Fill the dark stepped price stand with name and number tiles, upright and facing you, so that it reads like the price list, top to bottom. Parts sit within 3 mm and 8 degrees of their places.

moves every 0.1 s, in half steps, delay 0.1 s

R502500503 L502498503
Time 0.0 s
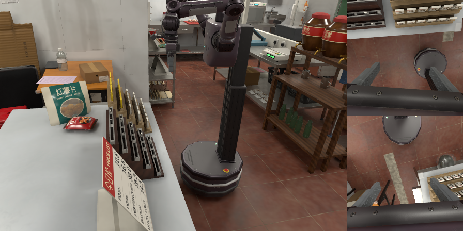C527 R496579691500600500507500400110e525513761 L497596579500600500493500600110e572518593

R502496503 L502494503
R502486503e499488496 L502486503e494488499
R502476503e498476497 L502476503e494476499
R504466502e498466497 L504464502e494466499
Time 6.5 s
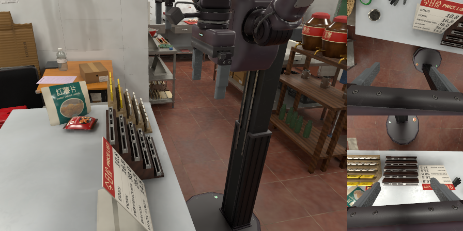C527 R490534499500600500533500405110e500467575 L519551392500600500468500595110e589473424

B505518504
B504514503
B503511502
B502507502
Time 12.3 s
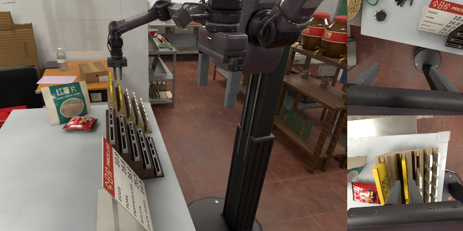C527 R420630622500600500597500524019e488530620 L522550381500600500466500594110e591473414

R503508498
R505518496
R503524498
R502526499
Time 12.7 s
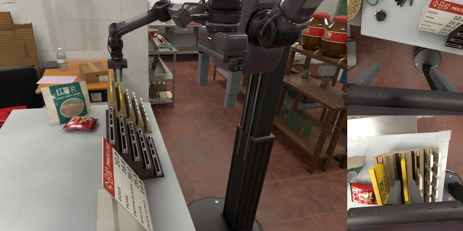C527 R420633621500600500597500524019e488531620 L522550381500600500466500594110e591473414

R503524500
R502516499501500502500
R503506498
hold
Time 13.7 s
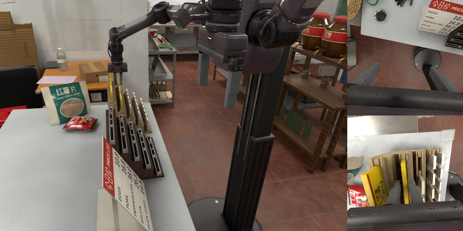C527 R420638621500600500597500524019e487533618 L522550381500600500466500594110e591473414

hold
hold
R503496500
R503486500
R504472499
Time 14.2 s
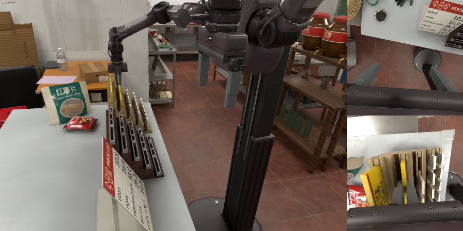C527 R420638621500600500597500524007e487533618 L522550381500600500466500594110e591473414

R503458498
R503444498
R504428492
R506416482
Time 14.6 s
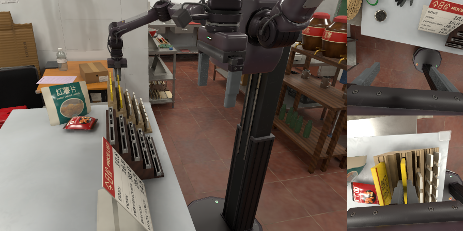C527 R420629621500600500597500524007e489530621 L522550381500600500466500594110e592473414

R510416461
R514422436
R516446414e494478492
R518470400e486484485
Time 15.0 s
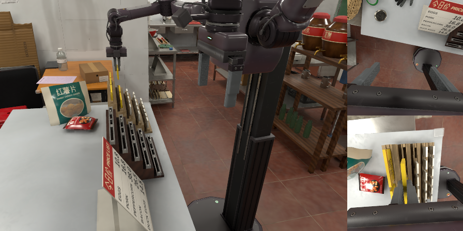C527 R421612613499600500597501524007e493525624 L522550381500600500466500594110e591473414

R517488392e477492477
R517496392e475482471
R520500393
R520496396
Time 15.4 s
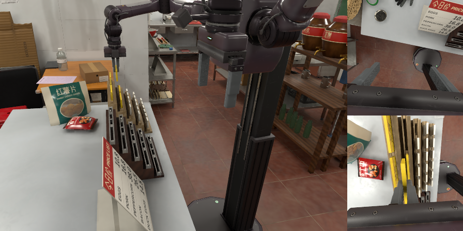C527 R425608590500600501597500524007e489521620 L522551381500600500466500594110e591473414

R520498393
R520500393e462482448
R520500393e462478441
R519498394e462486436
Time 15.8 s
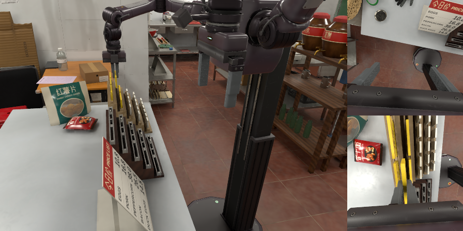C527 R428608566500600501597500524007e483518612 L522550381500600500466500594110e592473414

R519500394e463496430
R519498394e466490425
R520498396e470484419
R517498395e472490413
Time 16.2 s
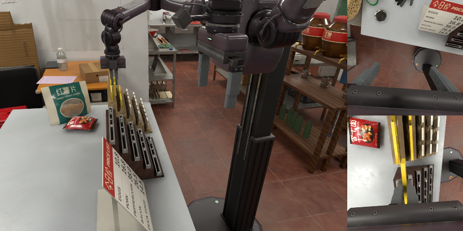C527 R432608542500600501597500524007e475516598 L522551381500600500466500594110e592473414

R517500395e477500412
R519500394
R518498397
R518498397
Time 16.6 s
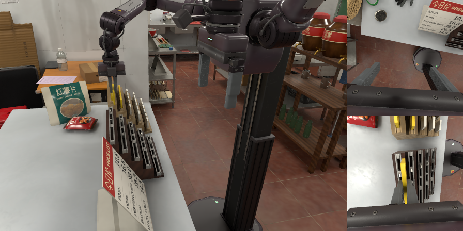C527 R436608518500600501597500524007e470515579 L522551381500600500466500594110e592473414

R518498397
R518500397
R517506398e516510391
R518514402
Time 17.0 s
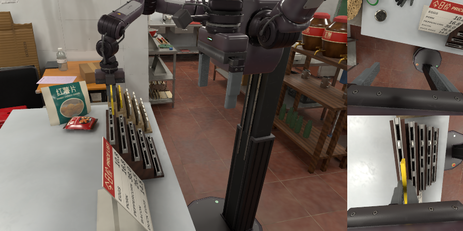C527 R439609494500600501597500524007e470517558 L522551381500600500466500594110e592473414

R514526421
R511538443
R505540468
R503536488
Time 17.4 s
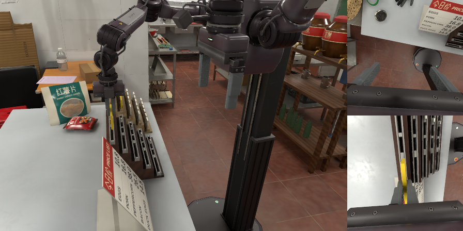C527 R442613476500600501597500524007e475522538 L523551380500600500466500594110e592473414

R504524499
R502512503
R502506503
hold
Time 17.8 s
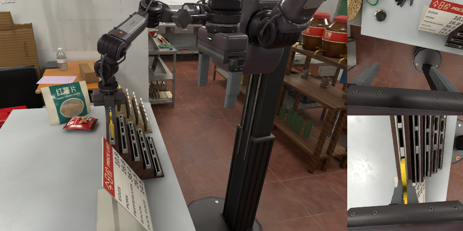C527 R443621472500600500597500524007e476526535 L522550381500600500466500594110e592473414

hold
hold
hold
hold
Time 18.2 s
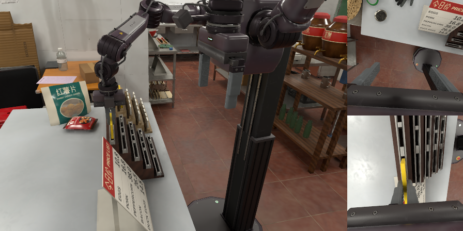C527 R443621472500600500597500524007e476527535 L522551380500600500466500594110e592473414

R503498508
R503498510
R502498509
hold
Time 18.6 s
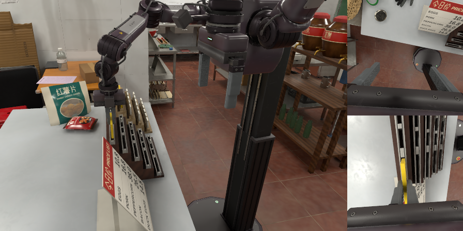C527 R443621473500600500597500524007e476526536 L522551381500600500466500594110e592473414

hold
R501500504
R500504503
R500508503
R501508504
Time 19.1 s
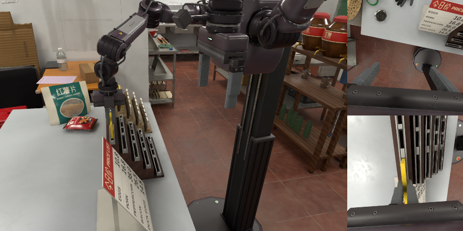C527 R442622473500600500597500524007e476527535 L522551381500600500466500594110e592473414

R501508504
R504508505
R504508505
R502510503
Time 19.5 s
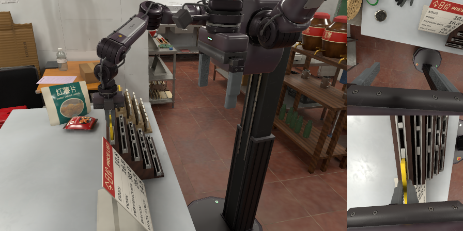C527 R442624473500600500597500524007e476528535 L522551381500600500466500594110e592473414

R502510503
R502508503
R501506504
hold
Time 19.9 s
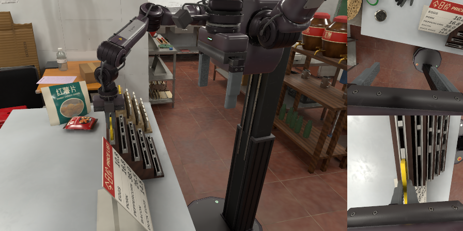C527 R442626473500600500597500524007e477530534 L522551381500600500466500594110e592473414

hold
hold
R502502506500500500512
hold
hold
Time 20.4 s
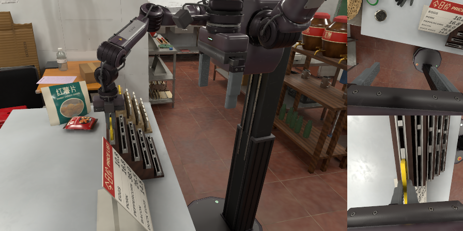C527 R442627473500600500597500524007e477530534 L522551381500600500466500594110e592473414

hold
R502500503
hold
hold
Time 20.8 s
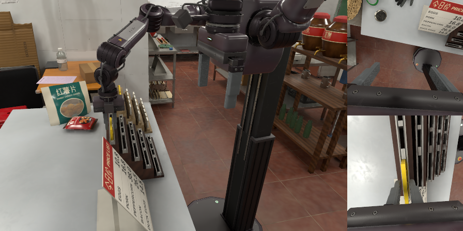C527 R442627473500600500597500524019e477530534 L522551381500600500466500594110e592473414

R504488505
R504478505
R503464510
R505454516
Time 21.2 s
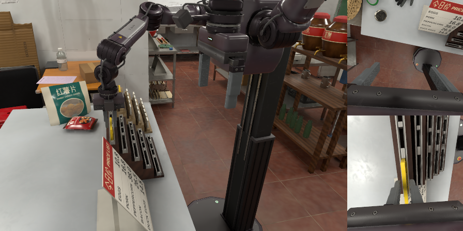C527 R442624473500600500597500524019e476529535 L522551381500600500466500594110e592473414

R507460538
R512472564
R515492587e476480580
R516512599
